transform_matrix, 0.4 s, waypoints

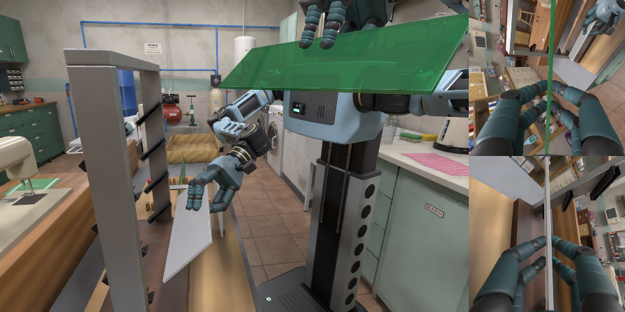R 555 142 172, 82 30 -49, 56 -25 79, 0, tips 19 -5 130, 19 8 131, -19 8 131, -19 -6 130. L 442 322 472, 77 -5 -63, -63 -10 -77, 0, tips 18 10 129, 19 -4 129, -19 -4 129, -19 9 130. Base. Camera 711 578 431, -46 -83 -31, -87 49 0
right matrix: -0.113 0.560 0.821 0.555 0.923 -0.246 0.295 0.142 0.368 0.791 -0.489 0.172; gripper: 0.000; thumb: 0.019 -0.005 0.130; index: 0.019 0.008 0.131; middle: -0.019 0.008 0.131; ring: -0.019 -0.006 0.130
left matrix: 0.023 -0.633 0.774 0.442 -0.994 -0.099 -0.051 0.322 0.109 -0.768 -0.631 0.472; gripper: 0.000; thumb: 0.018 0.010 0.129; index: 0.019 -0.004 0.129; middle: -0.019 -0.004 0.129; ring: -0.019 0.009 0.130
base: 0.000 0.000 0.000

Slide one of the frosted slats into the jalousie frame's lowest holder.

right matrix: -0.128 0.547 0.827 0.589 0.932 -0.220 0.289 0.132 0.340 0.808 -0.481 0.141; thumb: 0.019 0.024 0.109; index: 0.019 -0.037 0.087; middle: -0.019 -0.036 0.087; ring: -0.019 0.036 0.089
left matrix: 0.023 -0.631 0.776 0.441 -0.994 -0.099 -0.051 0.322 0.108 -0.770 -0.629 0.473; thumb: 0.019 -0.017 0.113; index: 0.019 0.035 0.091; middle: -0.019 0.037 0.086; ring: -0.019 -0.035 0.089
